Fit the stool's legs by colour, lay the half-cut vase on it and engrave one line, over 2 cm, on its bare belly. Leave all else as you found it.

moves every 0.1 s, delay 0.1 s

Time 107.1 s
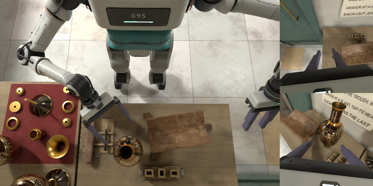C575 R477708263546570445423500436128e386683340 L602677265506588453401500487050e635642357

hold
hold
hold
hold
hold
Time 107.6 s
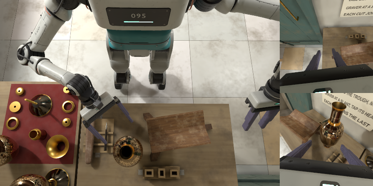C575 R477708263546570445423500436128e386683340 L602677265506588453401500487050e635642357

hold
R506501486
R511501472
R512500469
R509500474
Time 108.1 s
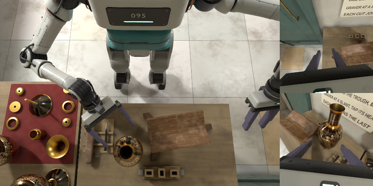C575 R480708255546570445423501436128e392684333 L602677265506588453401500487050e635642357

R505500485499500500500
R502499495
hold
hold
hold
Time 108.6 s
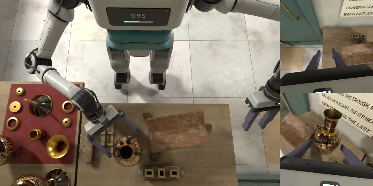C575 R482708250546569445423500436128e395684331 L602677265506588453401500487050e635642357

R504509494
R509517488
R512520485
R512519485
R511517486
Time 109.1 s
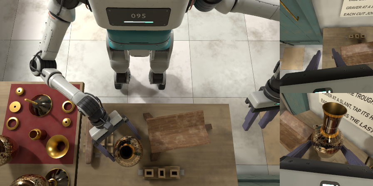C575 R486715244546569445423500436128e399686329 L602677265506588453401500487050e635642357

R510515489
R506509493
R502503498500500500460
R500499500500500500460
R500499500500500500460
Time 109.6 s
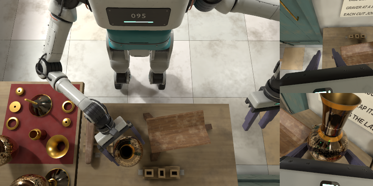C575 R490720240546569445423500436128e404688327 L602677265506588453401500487050e635642357

hold
R500500500500500500490
R500500500500500500490
R500500500500500500490
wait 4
R499484500
R495470500501500498500
R481464498505499490500
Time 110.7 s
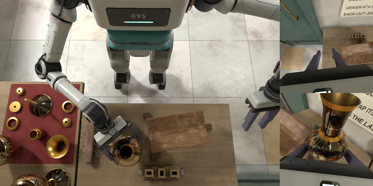C575 R489717241546570445423501436124e404688327 L602677265506588453401500487050e635642357

R463471499510499483500
R452477498511500479500
R452481499512500479500
R458483499513500480500
R466480499514500481500
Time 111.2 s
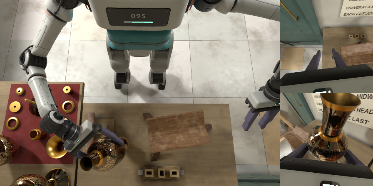C575 R466704240572559463433544440124e390681333 L602677265506588453401500487050e635642357

R479478500516500483500
R495474501518500484500
R517471503520499488500
R534469504522498491500
R547468504522497494500
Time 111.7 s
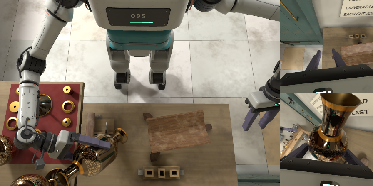C575 R468691241586548484450578463124e395676324 L602677265506588453401500487050e635642357

R554469505521497495500
R557469506521497496500
R557469506521497496500
R557469506522498497500
R557472506523499498500
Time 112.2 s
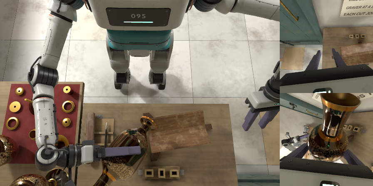C575 R499675244590543509457590497124e416665307 L602677265506588453401500487050e635642357

R554477507523501500500
R550483508523504501500
R544490509522507503500
R539496510522508504500
R534501510521510505500
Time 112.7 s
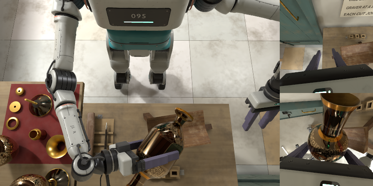C575 R526668249590539520456581539124e434659302 L602677265506588453401500487050e635642357

R529507510520512507500
R523513511519513509500e504510502
R518516511518513509500
R514519512517513510500
R511521512517513511500
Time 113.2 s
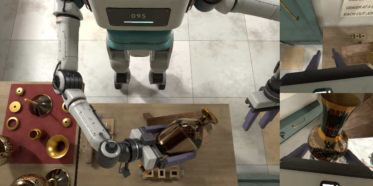C575 R538676255586549513459552575124e435663303 L602677265506588453401500487050e635642357

R510523512516514512500
R509523512516514512500
R509523513516513512500
R509523513516513512500
R509525513516513512500
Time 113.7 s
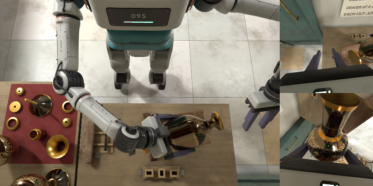C575 R544690261575565509474517595124e437663303 L602677265506588453401500487050e635642357

R508526512515512511500
R504527508509507507500
R501525504504503502500
R499515501501501500500
R499504500
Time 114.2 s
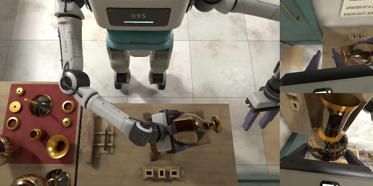C575 R546704265569572510485500599124e441665304 L602677265506588453401500487050e635642357

hold
hold
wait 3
R500496501
hold
hold
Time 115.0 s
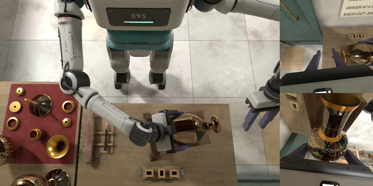C575 R547703265569572510485500599124e441665304 L602677265506588453401500487050e635642357

hold
R499506500
R499514501
R499514501
R499508500
